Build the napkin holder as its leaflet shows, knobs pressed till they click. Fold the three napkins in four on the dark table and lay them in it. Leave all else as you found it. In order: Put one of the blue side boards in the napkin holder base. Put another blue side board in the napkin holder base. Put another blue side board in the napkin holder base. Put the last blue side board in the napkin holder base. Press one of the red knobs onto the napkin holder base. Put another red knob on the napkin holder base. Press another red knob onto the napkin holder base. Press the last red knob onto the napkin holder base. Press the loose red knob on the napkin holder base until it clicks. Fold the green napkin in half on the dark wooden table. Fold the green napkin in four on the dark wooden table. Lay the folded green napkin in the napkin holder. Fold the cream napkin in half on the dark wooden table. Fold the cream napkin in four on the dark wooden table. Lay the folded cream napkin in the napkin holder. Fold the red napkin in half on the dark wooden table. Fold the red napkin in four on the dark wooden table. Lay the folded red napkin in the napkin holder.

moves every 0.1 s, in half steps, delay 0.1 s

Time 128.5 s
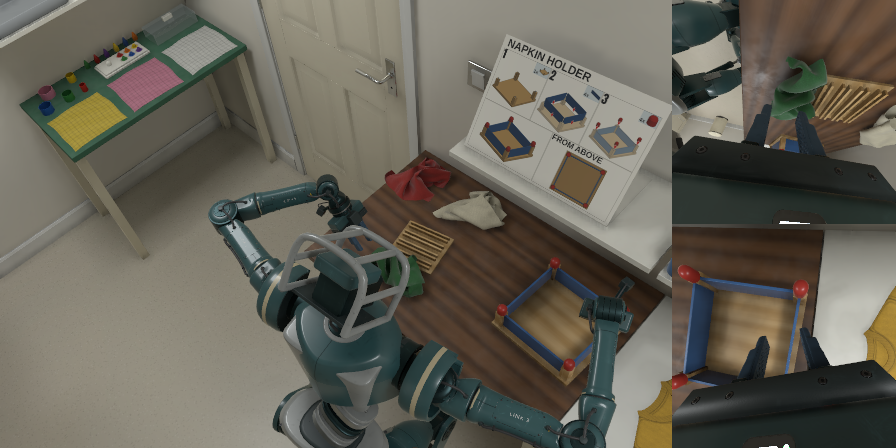C552 R617866444523590538586500449044e575829352 L466870519540585465566500575035e371828522

R549512531504526498500e518484540
R545512530504518498500e516488539
R539516526502512500500e514492535
R536516523
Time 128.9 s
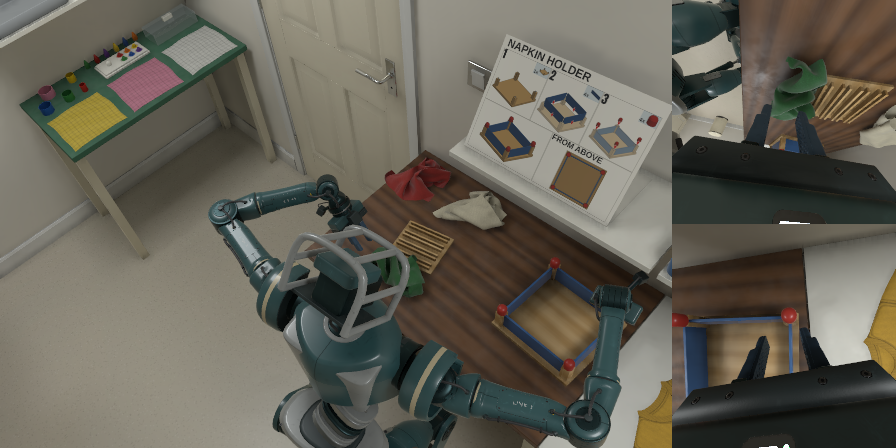C552 R627868451530589536576501435044e579826361 L466870519540585465566500575035e371828522

R532518519
R524522516500500498500
R515526511
R509528505
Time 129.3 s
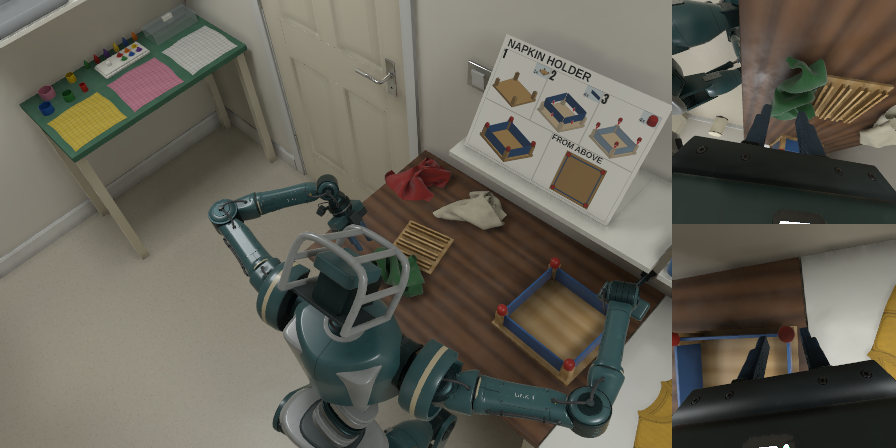C552 R633873454530589535575500434044e581825367 L466870519540585465566500575035e371828522

R504528502
R500524500
R500518500
R500510500
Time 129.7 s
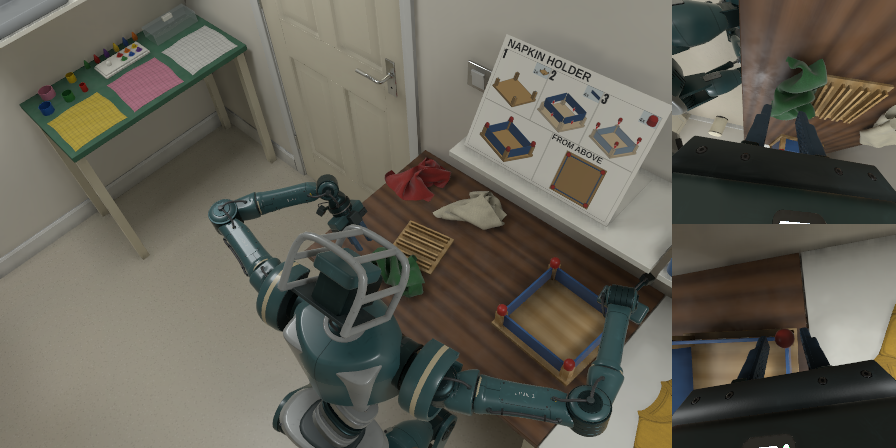C552 R634878455531588535575500434044e582827369 L466870519540585465566500575035e371828522

R500506500
hold
hold
hold
R500500500500500500460
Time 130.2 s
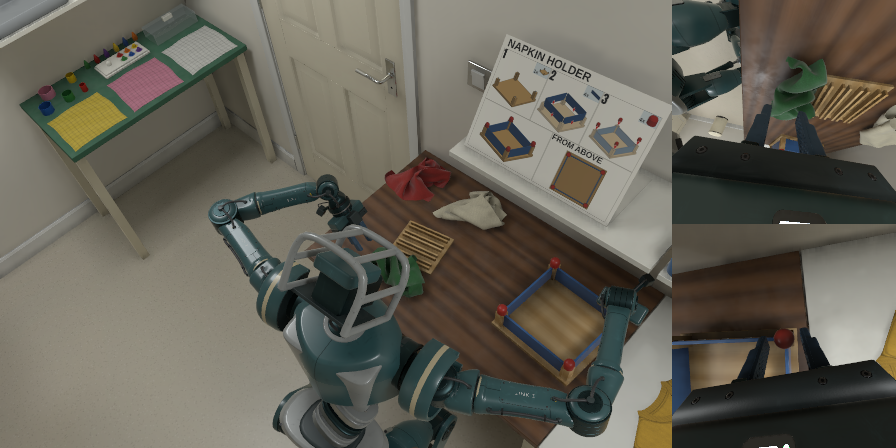C552 R634879455531588535575500434044e582827369 L466870519540585465566500575035e371828522

R500500500500500500460
R500500500500500500460
hold
hold
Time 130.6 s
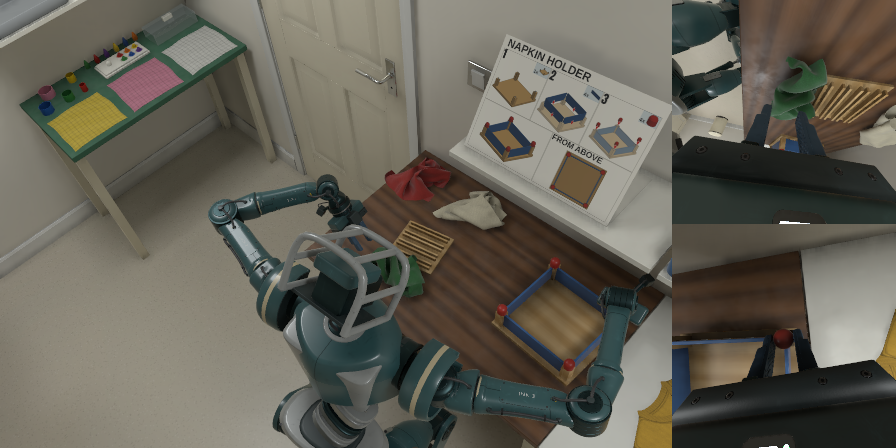C552 R634879455531588535575500434026e582827369 L466870519540585465566500575035e371828522

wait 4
R500502500
R500506500
R498508500
R498512500
R498514500
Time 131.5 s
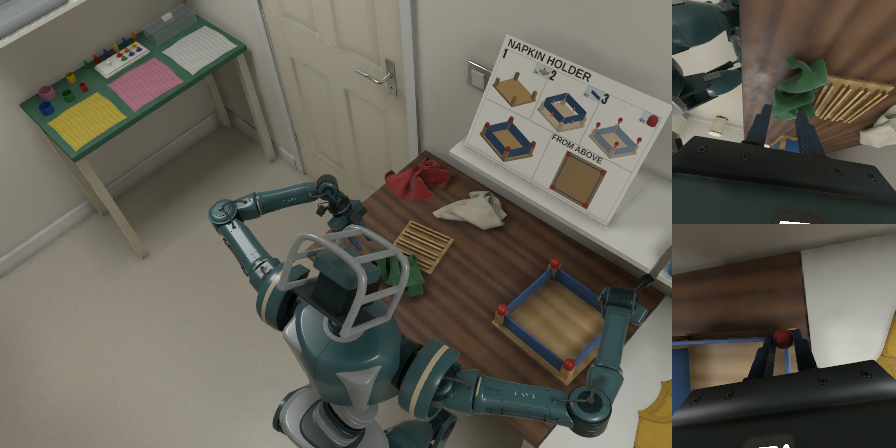C552 R634879455531588536575500434026e582827368 L466870519540585465566500575035e371828522

R500518500
R500520500
R500522500
R498526500
R498526500
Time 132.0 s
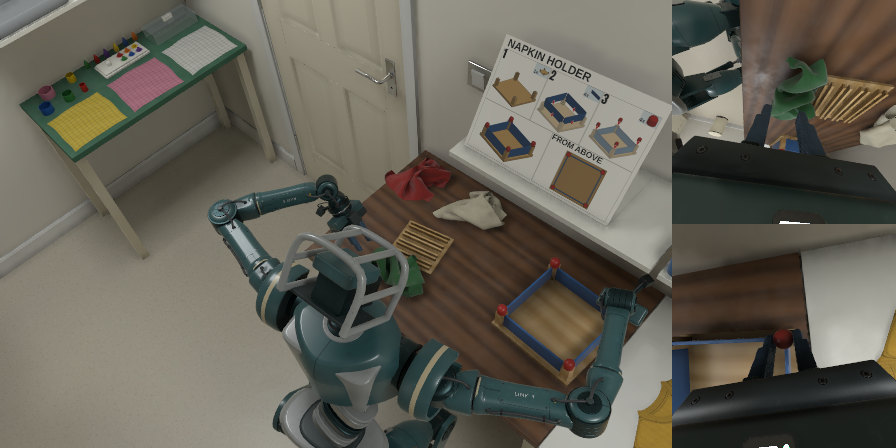C552 R634880455532588536575500434026e582827368 L466870519540585465566500575035e371828522

R498526500
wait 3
R498524500
R498520500
R498516500
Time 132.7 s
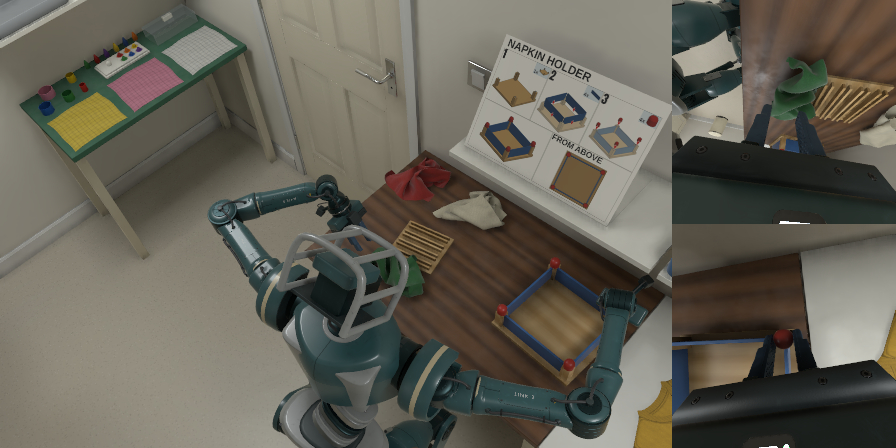C552 R634880455532587537575500434026e582827368 L466870519540585465566500575035e371828522

R498512500
R498508500
R498504500
R498500500
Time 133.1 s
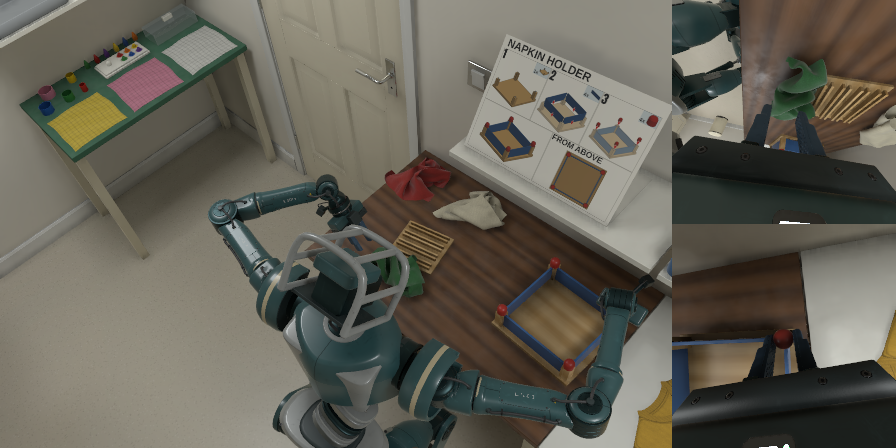C552 R634880455532588536575500434026e582827368 L466870519540585465566500575035e371828522

R498496502
R498492502
R498490502
hold
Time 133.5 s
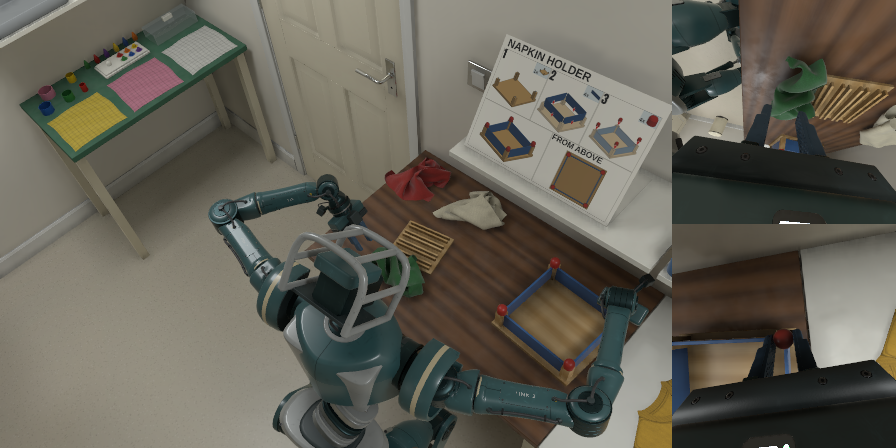C552 R634880455531588535575500434026e582827369 L467870519540585465566500575035e371828522

R498490500
hold
R500494500
hold
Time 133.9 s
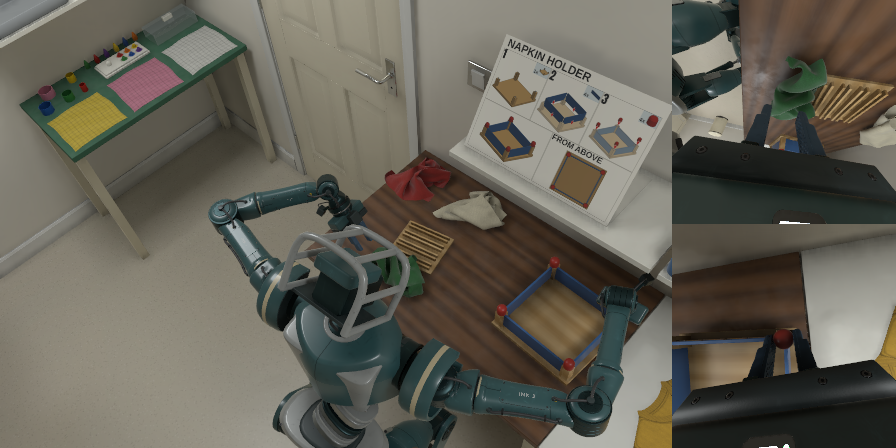C552 R634879455531588535575500434026e582827369 L467870519540585465566500575035e371828522

hold
R500498498
R500500498
R500502500
R500502500
hold
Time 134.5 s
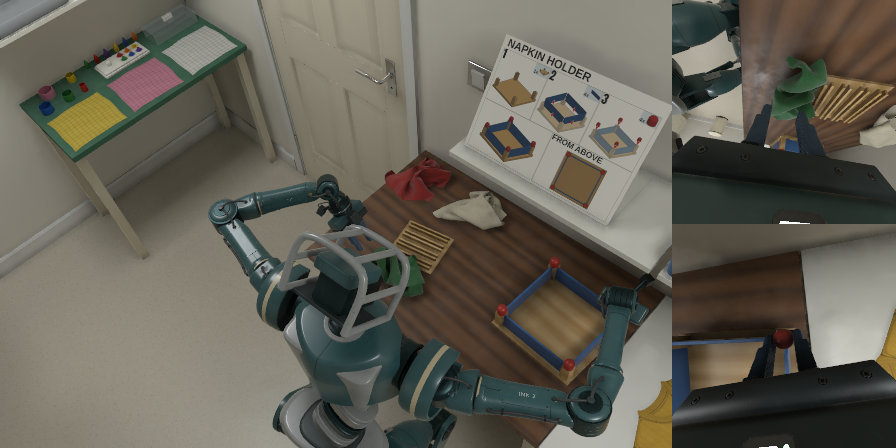C552 R634880455531589535575500434026e582827369 L467870519540585465566500575035e371828522

hold
R498498500502500500518
hold
hold
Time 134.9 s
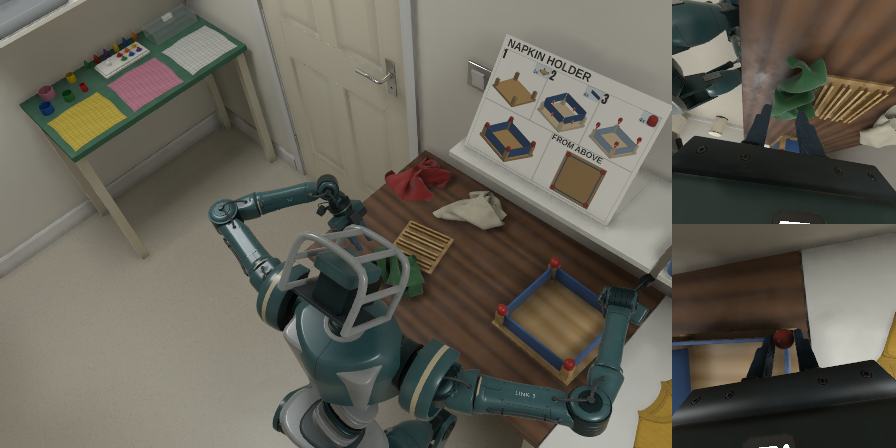C552 R634879455530588536575501434033e582827369 L467870519540585465566500575035e371828522

hold
hold
hold
R500496498
R500488498
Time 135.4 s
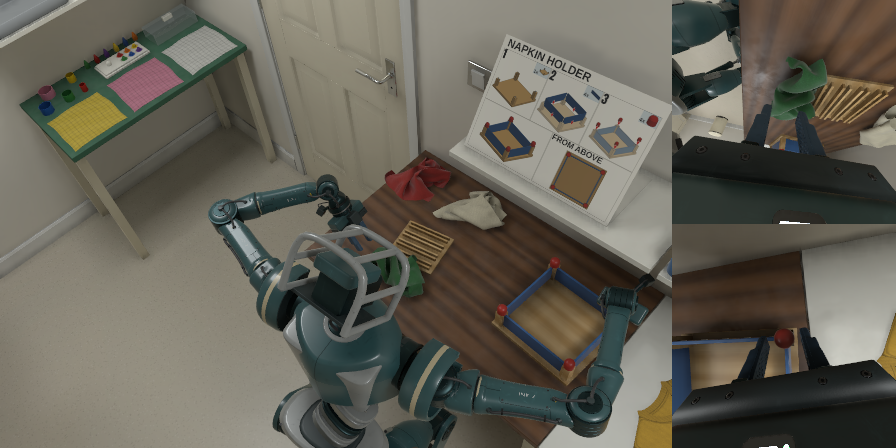C552 R634879455531588536575501434044e582827368 L466870519540585465566500575035e371828522

R498478498
R496470498
R488466497
R477464494
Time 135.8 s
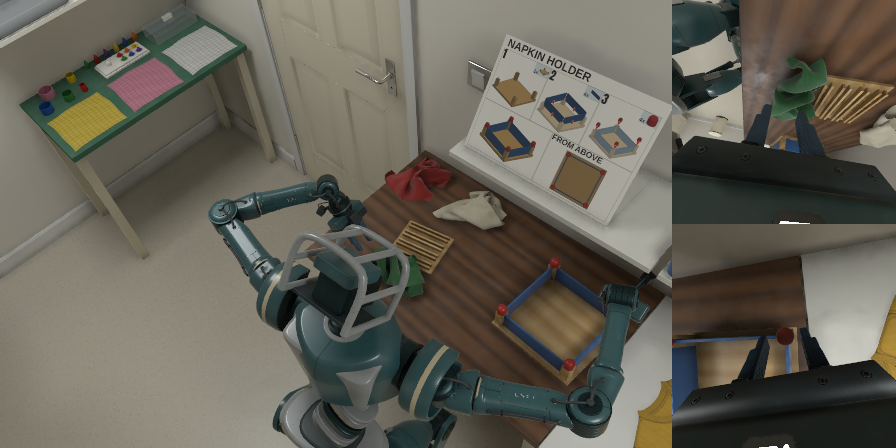C552 R633874455531588536575501434044e582827368 L466870519540585465566500575035e371828522

R461468494
R447474493
R433480495498498500500
R425486497500494500500
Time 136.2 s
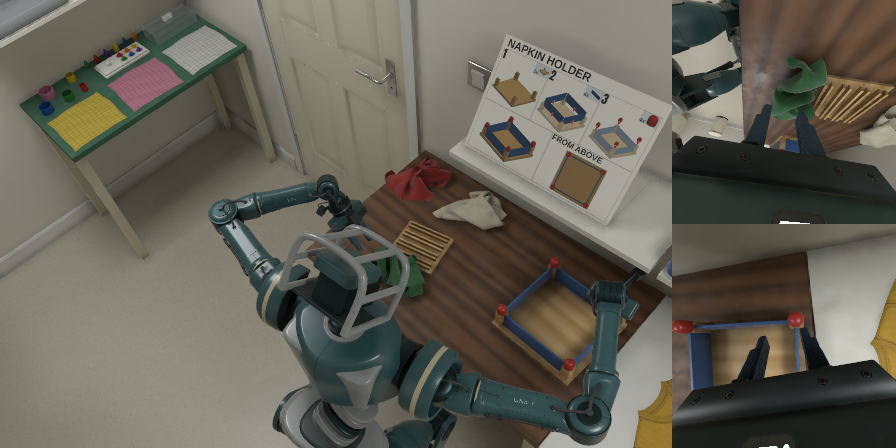C552 R625868453531588536575501434044e580826364 L466870519540585465566500575035e371828522

R422490502500488500500
R424496506500482502500
R429498509500474502500
R429500513500468500497
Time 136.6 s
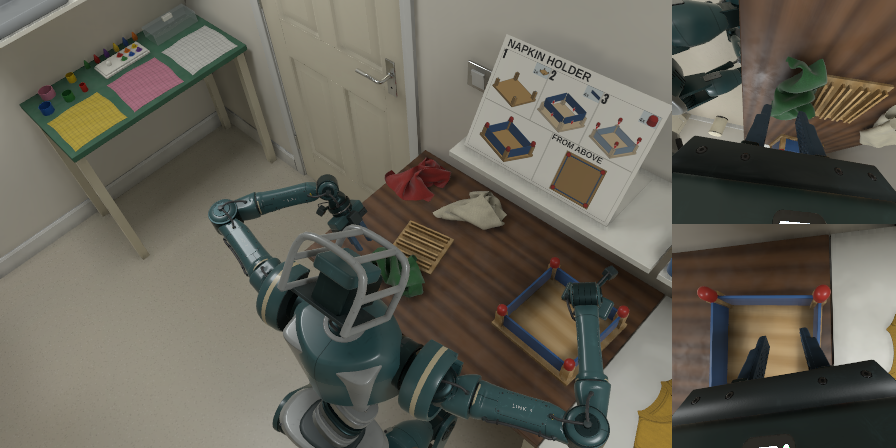C552 R607866453527588539582501442044e578827359 L466870519540585465566500575035e371828522

R429502517500466500500
R429504517500464502500
R431502515502464502500
R431502515502464502500e498494500
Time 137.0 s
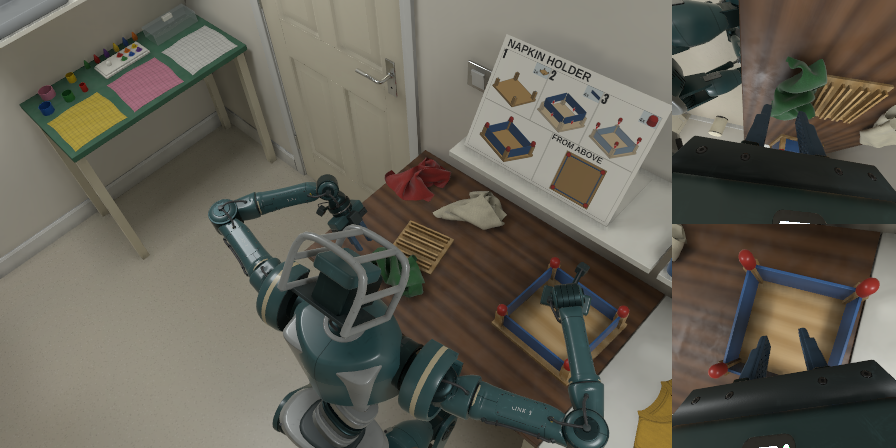C552 R592866457516588544594501465041e578827357 L466870519540585465566500575035e371828522

R431502515502464500500
R431500517502464500497
R429502515500466500500
R429502515500466502500
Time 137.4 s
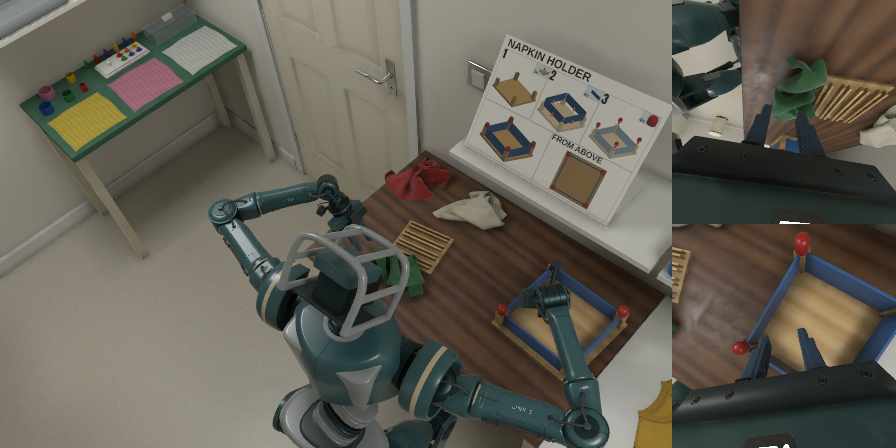C552 R577867460504588548600501491038e578827358 L466870519540585465566500575035e371827522

R429502515500464502500
R431502513502464500500
R429502513502464500500e506488521
R429502513500464500500
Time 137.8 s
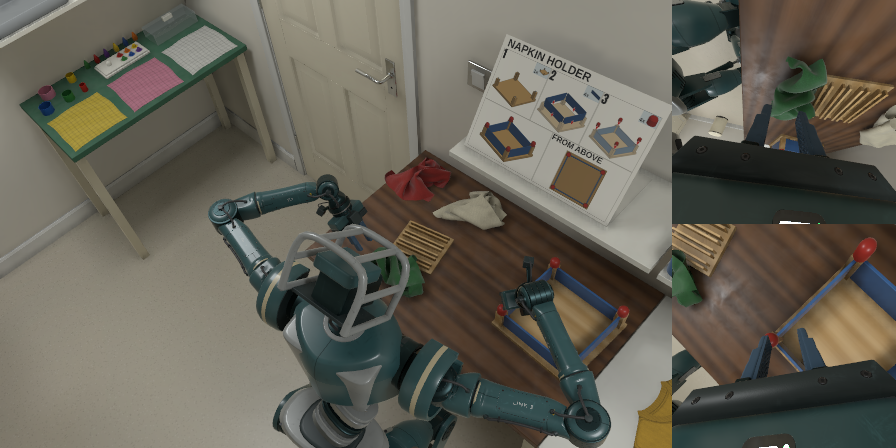C552 R562867462491587548599500517038e579826361 L466870519540585465566500575035e371827522

R431500513500464500500
R431502513502464502497
R429502513502464502500
R429502513500466500500
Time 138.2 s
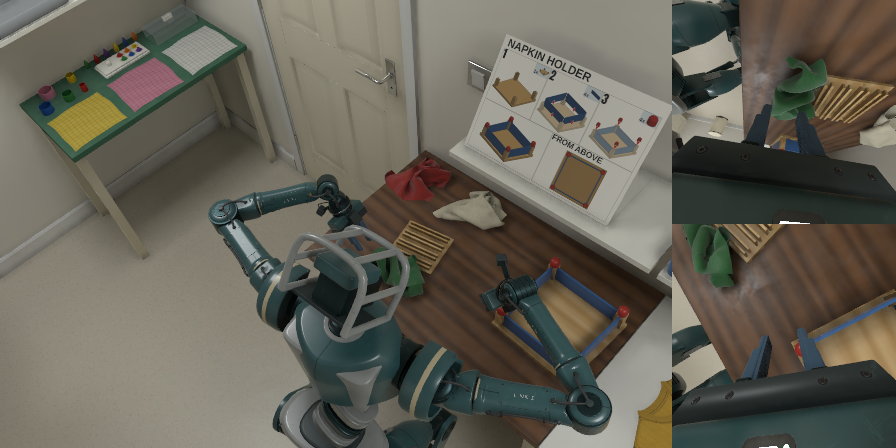C552 R549868465480587545592500539037e581823368 L466870519540585465566500575035e371828522

R431502513500466500500
R437500510502468502500
R448500507502474502500
R462502506500480500500
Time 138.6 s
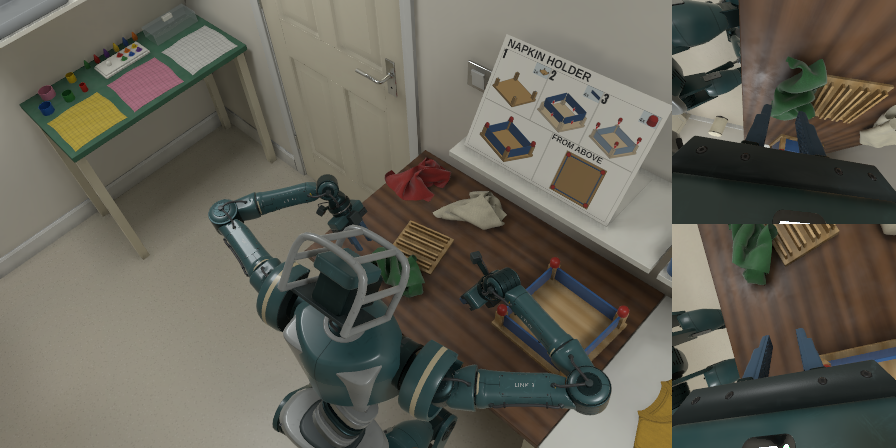C552 R534868467470587539579500561035e583822377 L466870519540585465566500575035e371828522

R476502504500488500500
R490500503500494500500
hold
R500500500
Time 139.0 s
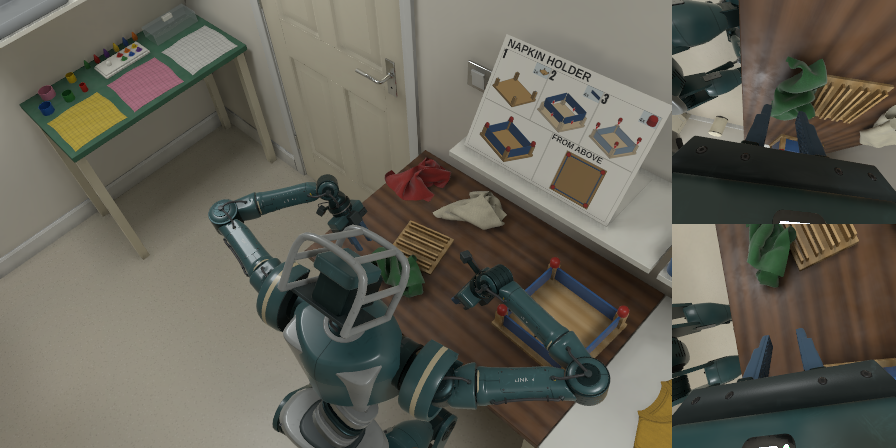C552 R528868468466587536572500569035e584821382 L466870519540585465566500575035e371828522

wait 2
R498502502498502502500 L500502500500496502500
R496504504496504504500 L502504500500492502503
R495506511493506507500 L502506500500484502500
R493508515491508509500e500492524 L502508500498478504500
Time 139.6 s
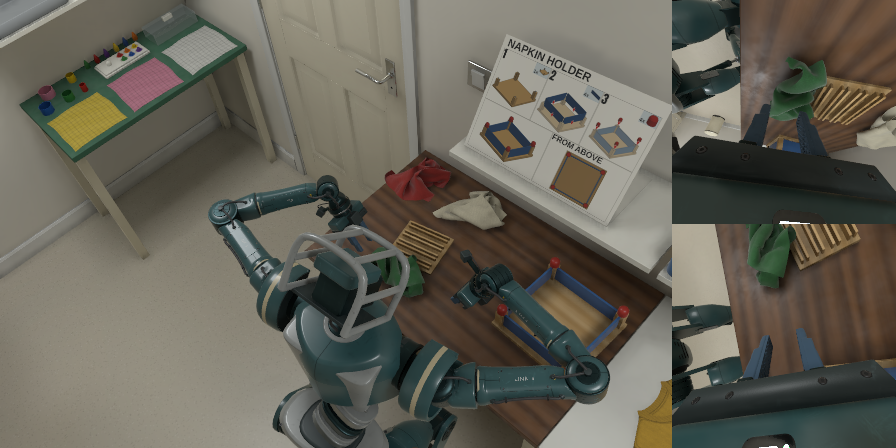C552 R528869469465587535573502568035e584821383 L467870519540585466564501577038e371828522

R492512517487510511500 L502510502499470506500
R490512519485512514500 L502512502501468508500
R488514519483512514500 L502512500501466508500
R488514521485512514500 L504512500499466506500
